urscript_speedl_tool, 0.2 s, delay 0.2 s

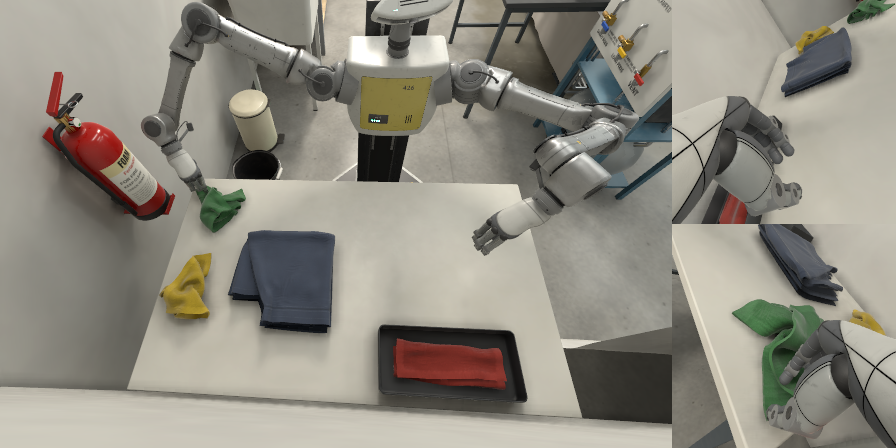R -515 897 666, 1 100 -2, 57 -2 -82, 15, tips 15 29 134, 16 74 135, 7 47 80, -11 43 71. L 352 727 352, -10 99 -4, 90 11 42, 32, tips 15 -27 134, 25 -75 135, 7 -75 135, -12 -75 131. Base. Camera 919, -4 87 49, 100 4 0

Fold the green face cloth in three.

speedl(in_tool([0.001, -0.017, 0.003, 0.00, 0.00, 0.00]), a=5) # right
rq_move(219) # right
set_thumb([0.000, 0.000, 0.000]) # right
set_index([0.000, 0.000, 0.000]) # right
set_middle([0.000, 0.000, 0.000]) # right
set_ring([0.000, 0.000, 0.000]) # right
speedl(in_tool([0.000, 0.000, 0.000, 0.00, 0.00, 0.00]), a=5) # left
rq_move(177) # left
set_thumb([0.000, 0.000, 0.000]) # left
set_index([0.000, 0.000, 0.000]) # left
set_middle([0.000, 0.000, 0.000]) # left
set_ring([0.000, 0.000, 0.000]) # left
set_base([0.000, 0.000, 0.00])
